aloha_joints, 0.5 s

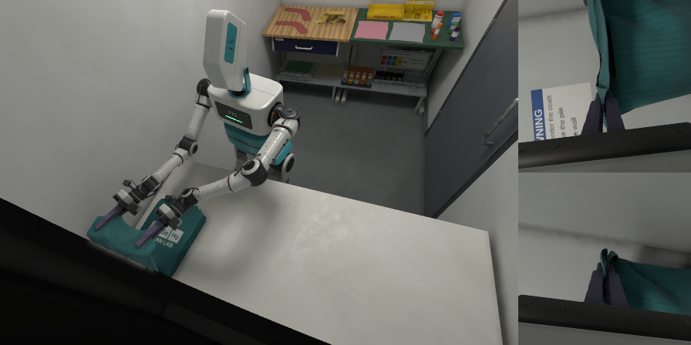R joints 52 -2 -15 56 141 28 -44, 848 -187 307, 99 -12 -3, -3 -1 -100, 7. L joints 91 8 -113 64 -5 -49 26, 800 21 307, 99 -12 -3, -3 -1 -100, 7. Torso joints 396. Base. Camera 775 683 1218, -43 -40 -81, -56 82 -11
[1.580, 0.143, -1.969, 1.111, -0.083, -0.853, 0.452, 0.05, 0.913, -0.041, -0.254, 0.974, 2.469, 0.489, -0.775, 0.06, 0.396, 0.000, 0.000, 0.000]

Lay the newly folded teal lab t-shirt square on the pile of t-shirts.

[1.542, 0.175, -1.966, 1.242, -0.127, -0.970, 0.466, 0.03, 0.777, 0.002, -0.277, 1.161, 2.525, 0.541, -0.824, 0.03, 0.396, 0.000, 0.000, 0.000]
